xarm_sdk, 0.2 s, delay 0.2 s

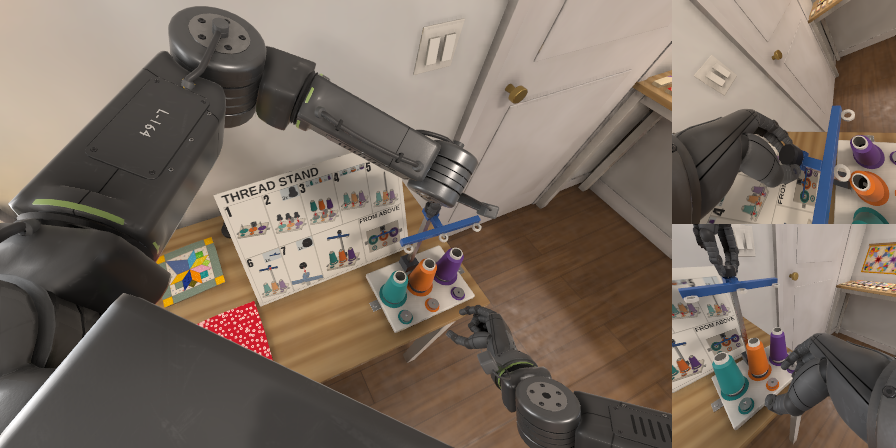R 365 -119 158, 18 63 -76, 96 -27 0, 24, tips 12 13 104, 12 64 105, 5 36 63, -8 34 55, -18 33 50. L 524 -4 271, 0 0 -100, -100 1 0, 25, tips 13 -20 104, 20 -58 106, 5 -57 105, -8 -34 55, -18 -33 50. Base. Head 23 56. Camera 120 27 743, 51 22 -83, 39 -92 0
right.set_servo_cartesian([364.9, -119.0, 158.1, 179.8, -40.5, 74.6])
right.set_gripper_position(257)
right.move_thumb(12.3, 13.4, 104.0)
right.move_index(12.4, 64.4, 104.8)
right.move_middle(5.4, 36.3, 62.6)
right.move_ring(-8.2, 33.8, 55.3)
right.move_little(-17.9, 32.9, 50.0)
left.set_servo_cartesian([523.6, -4.3, 271.4, 179.9, 0.3, -90.7])
left.set_gripper_position(261)
left.move_thumb(12.9, -20.4, 104.3)
left.move_index(19.9, -58.0, 105.6)
left.move_middle(5.1, -57.4, 105.4)
left.move_ring(-7.9, -33.9, 55.1)
left.move_little(-17.8, -33.0, 49.7)
base.move(0.0, 0.0, 0.0)
head.move(22.9, 55.9)

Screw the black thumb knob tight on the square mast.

right.set_servo_cartesian([364.9, -119.1, 158.1, 179.8, -40.4, 74.6])
right.set_gripper_position(259)
right.move_thumb(12.3, 13.2, 104.0)
right.move_index(12.5, 64.2, 104.8)
right.move_middle(5.4, 36.4, 62.7)
right.move_ring(-8.2, 33.8, 55.5)
right.move_little(-17.7, 32.9, 50.0)
left.set_servo_cartesian([523.8, -4.2, 270.6, 179.4, 0.0, -120.8])
left.set_gripper_position(103)
left.move_thumb(12.9, -29.0, 102.3)
left.move_index(19.3, -54.2, 104.5)
left.move_middle(5.1, -53.8, 104.1)
left.move_ring(-7.9, -34.0, 51.5)
left.move_little(-17.9, -33.1, 46.6)
base.move(0.1, -0.1, 0.0)
